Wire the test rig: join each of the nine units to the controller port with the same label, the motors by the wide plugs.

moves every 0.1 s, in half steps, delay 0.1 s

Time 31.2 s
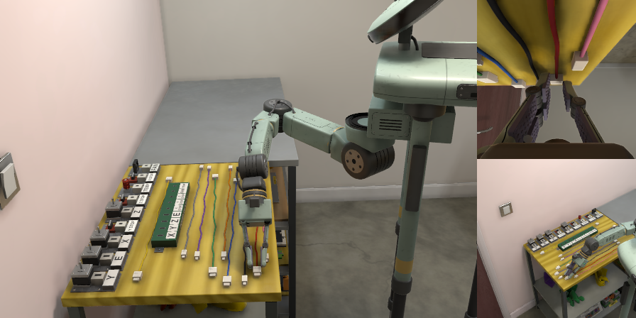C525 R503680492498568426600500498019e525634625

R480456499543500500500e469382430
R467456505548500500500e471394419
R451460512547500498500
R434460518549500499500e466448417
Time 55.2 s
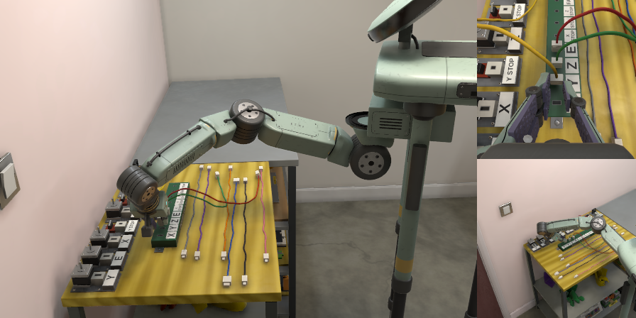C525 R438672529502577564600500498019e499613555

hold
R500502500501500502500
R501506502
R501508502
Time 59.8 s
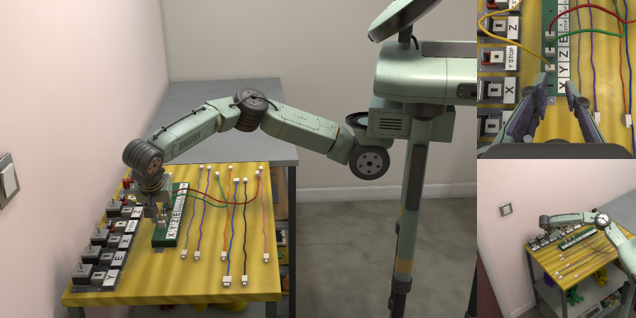C525 R443661521500589546600501498027e501607561

R553472456449502502500e520478580
R557498455445502499500e517504595
R560518452444500499523e508542603
R560528452442500500500e507564605
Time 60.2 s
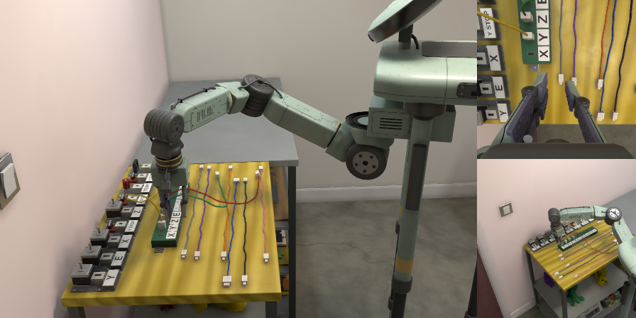C525 R455656511499599510600501497027e506602577

R560530452439502499500
R562532451439502499500
R562532451442500500500
R560534452442500500500
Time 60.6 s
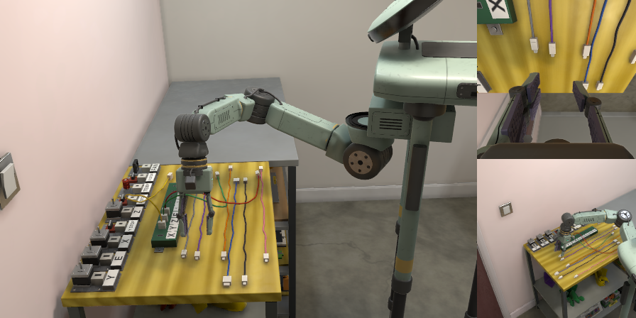C525 R468663501498594467600501496050e508617599

R560534452442502500500e527610571
R553530456446500501500e530604557
R547526461455500501500
R532520472468500500500
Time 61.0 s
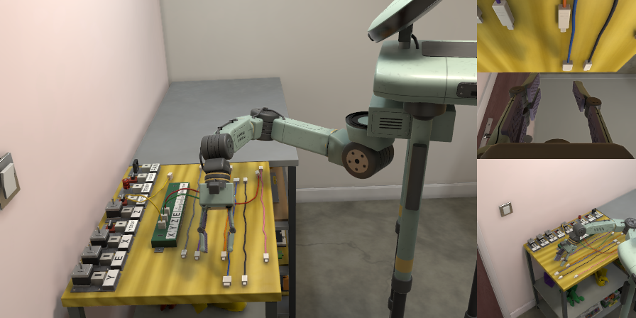C525 R480669491497574433600500496050e514638614

R521512483480500499500
R510506492491500499500
hold
hold
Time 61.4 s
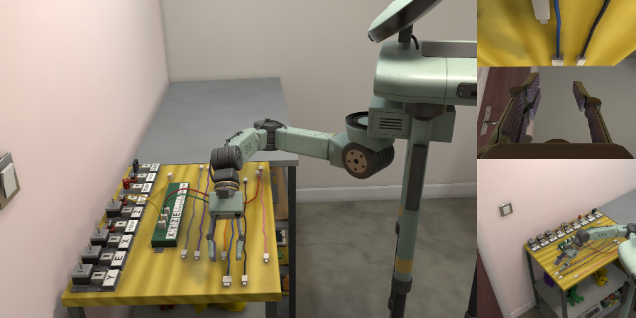C525 R484671487496565424600500495050e517649617

R501508497500500500476
R501518493
R502528488
R502536488
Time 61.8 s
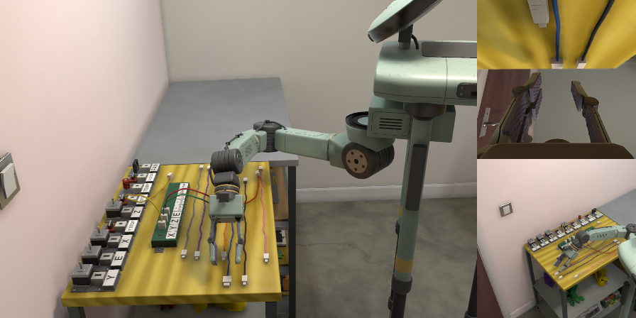C525 R484674486496565424600500495041e517650617

R501534491
R500526496
R499518498
R500510500
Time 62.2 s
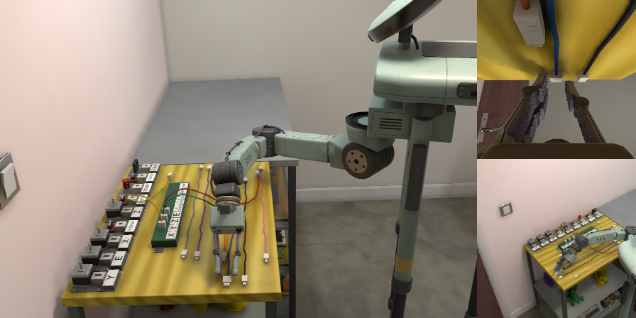C525 R485681484496565424600500495026e516654616

Re501498502
R500502500
hold
hold
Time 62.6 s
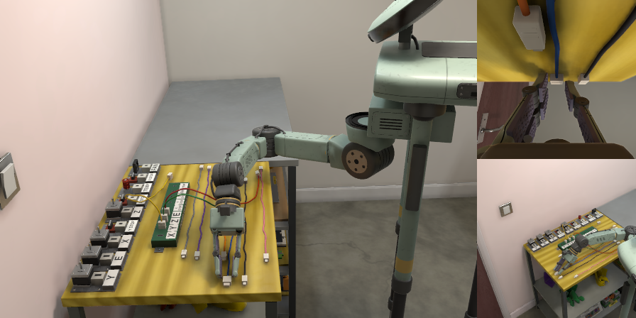C525 R484681484496564424600500495026e517654616

R500502500499500498474
hold
hold
hold
hold
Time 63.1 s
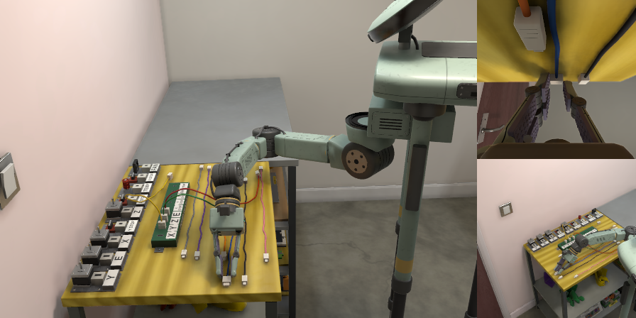C525 R484681485496564423600500495020e517655616

hold
hold
hold
hold
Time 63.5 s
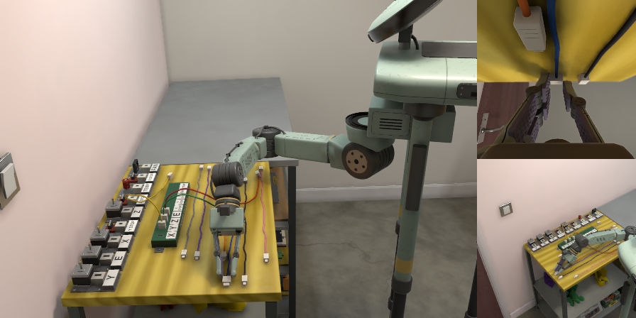C525 R484681485496564423600500495019e517655616

hold
R502496499506498500500
R501490497513498499500
R498478494523500499500
R497468493534500499500e461404453
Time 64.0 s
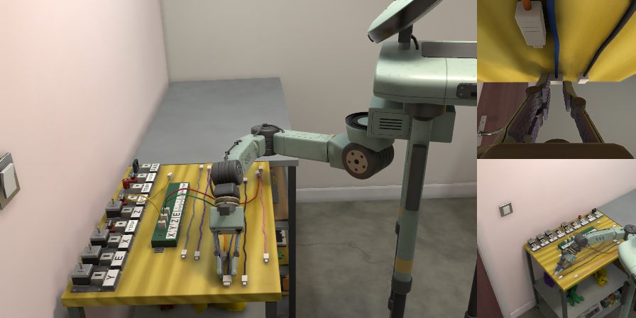C525 R484680484497568426600500496019e515651614

R491458493543500500500e458386435
R481456497547500498500e463388420
R467458503549498499500e470396411
R454460508549498499500e478410405
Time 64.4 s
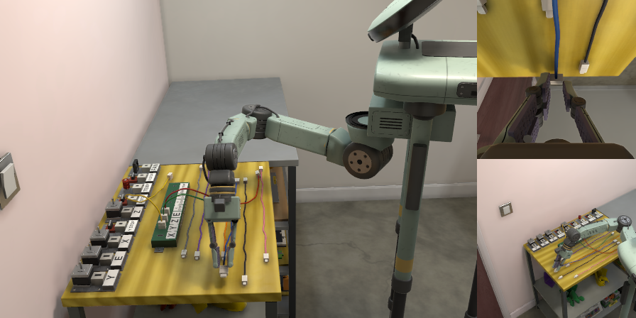C525 R482672483498587450600500496019e506629601

R443460515549500499500
R439466521549500499500
R437472530551500498500
R435480542552500500500
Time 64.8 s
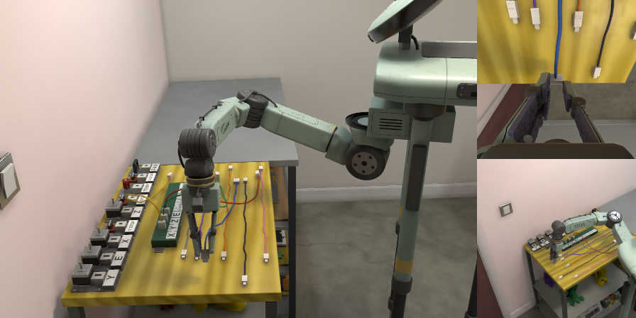C525 R471663486500599485600499497019e502612580

R436486554550498501500
R437492563550498501500e499486429
R435498572552500500500e499492429
R436504572549500499500e498504436
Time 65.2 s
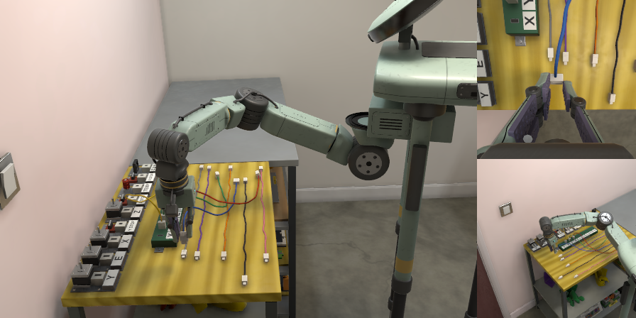C525 R457659497501597523600500497019e501607561

R442514569545498499500
R445524566539498501500
R453536558531498502500
R461544548524498501500
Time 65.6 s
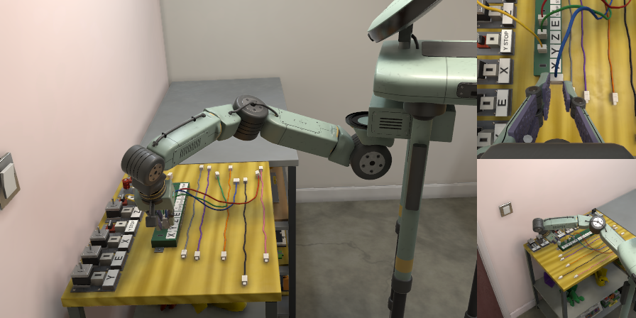C525 R444661512502585553600500497019e500610549

R472546533517498499500
R484540519509498501500
R493528509
R499518503500500500500
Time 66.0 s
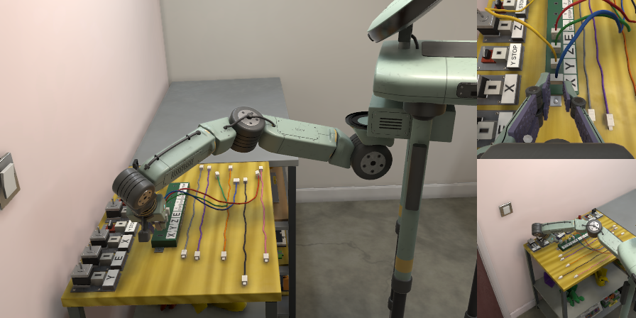C525 R438670519501577564600500498019e498616547

R500508500
hold
hold
hold
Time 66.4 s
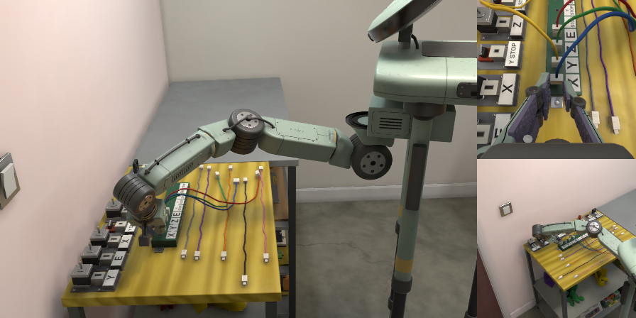C525 R438672520501577564600500498019e498618547

R501502502
R501506502
R501508502
R501508502e502496499
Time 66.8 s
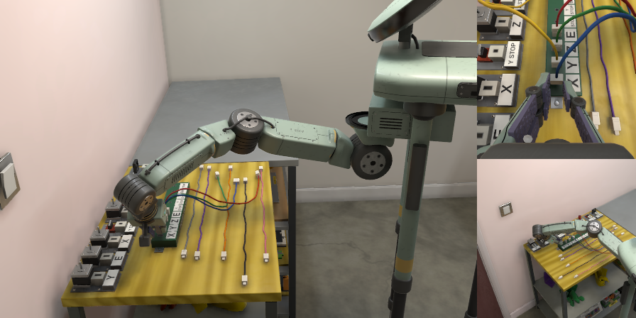C525 R438673520501577564600500498019e498618548

R501508502
R500508500
R498510501
R498510501
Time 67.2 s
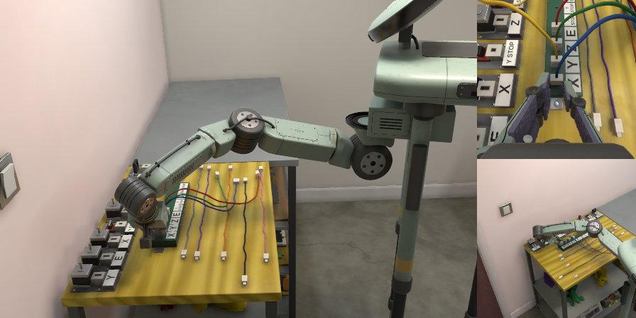C525 R438674520501577564600500498019e498617547

hold
R500508500498500501500
hold
hold
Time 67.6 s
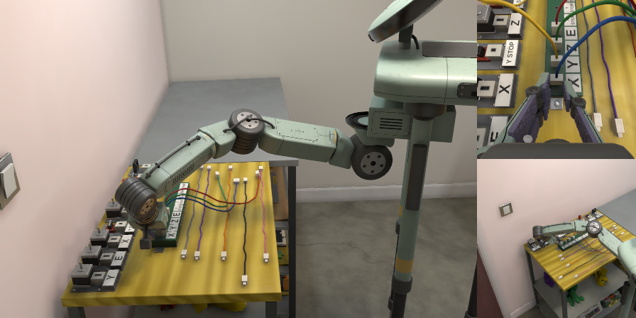C525 R438674520501576564600501498019e498618547

R499512503
R499514503
R499518503493500499500
R499522503487500499500
R499522503485500500500
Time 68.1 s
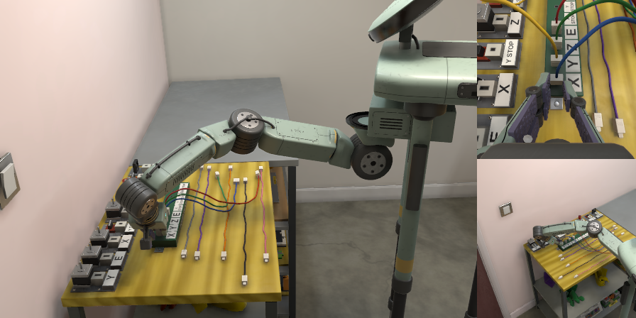C525 R438675520501577563600501498019e498618548

R499520503485500500500
R499522503488500498500
hold
hold
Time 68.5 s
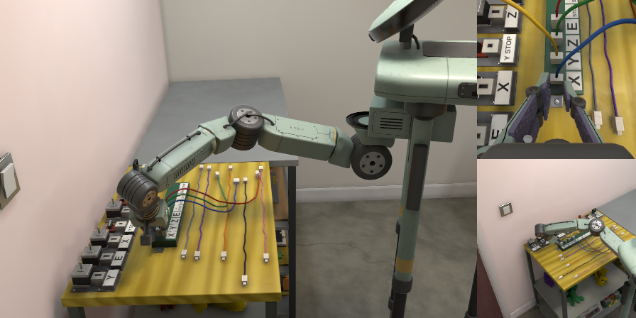C525 R438675520500582558600501498019e498617552

R499520503
R499516503
R499508503
R499502503
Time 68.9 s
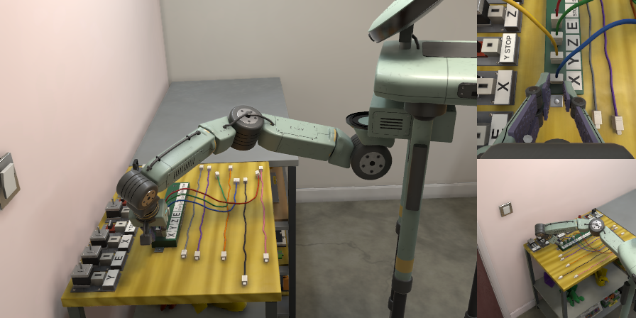C525 R438675520501582557600501498019e498617552

R499496503
hold
R500496500
R500496500
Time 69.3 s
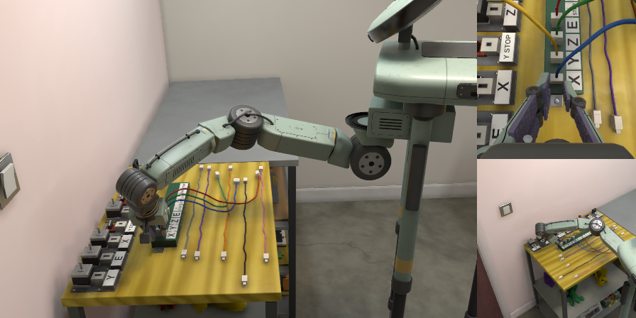C525 R438675520501583556600500498019e498617553

hold
hold
R500500500500500500500
hold
hold
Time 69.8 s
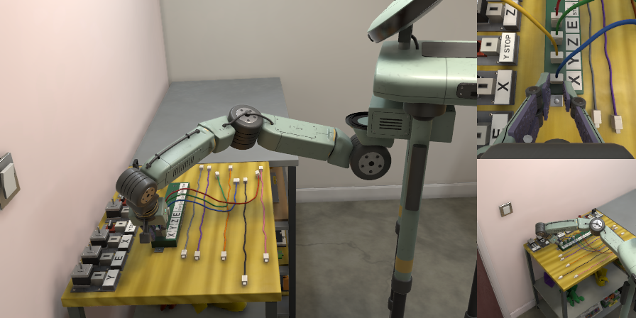C525 R438675520501583555600500498019e498617554

hold
R500500500500500500510
R500500500500500500508
hold
hold
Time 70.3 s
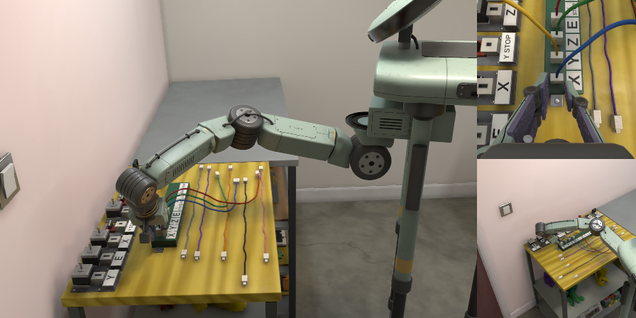C525 R438675520501583555600500498026e498617553

hold
hold
R500488494
R501476491500498500500
R504460500496490500500
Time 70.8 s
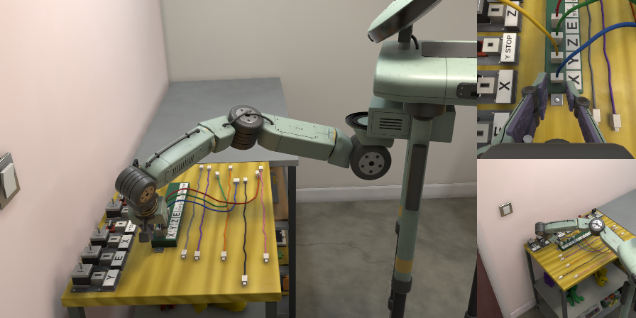C525 R438673520501583555600500498027e498617553

R509448516491482499500
R514442544486470497500e524444585
R519442568482460494500e537440617
R521446578481458495500e546448624
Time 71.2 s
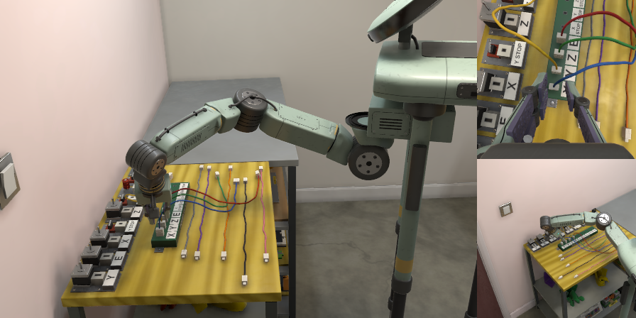C525 R440662526493587548599499516027e501608563

R519452572481462495500e545474615
R515462557485470495500e530500589
R508476536492480497500e517508556
R502490516497492499500
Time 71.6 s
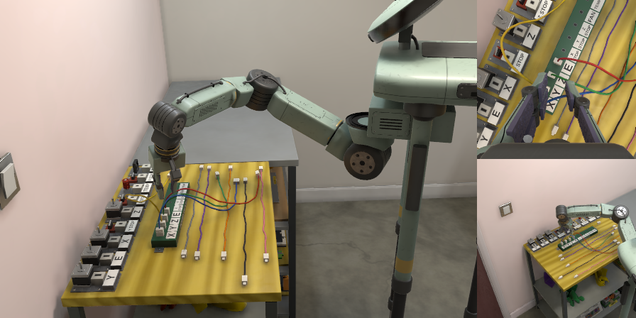C525 R444652540484593534591501542027e510602588

hold
hold
hold
hold
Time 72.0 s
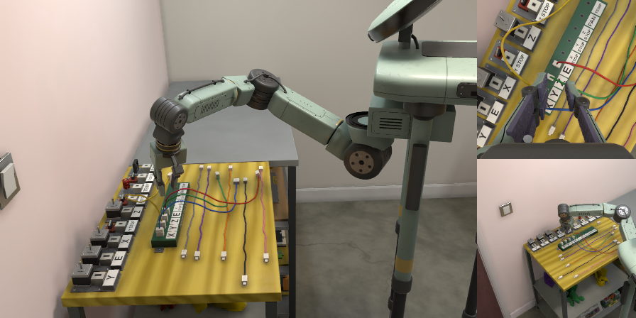C525 R444652541484593533590501543027e511602591

B501499501
B505496503
B507494505
hold
